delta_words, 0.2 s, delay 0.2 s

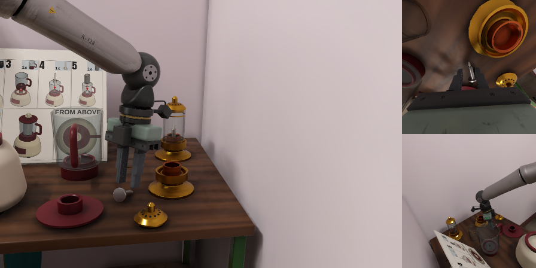R -135 321 719, -9 99 -14, 85 0 -53, 29. Camera 1106, 2 29 96, 100 -5 0

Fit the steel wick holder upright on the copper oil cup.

R up 1 tipnear 8 tipleft 5
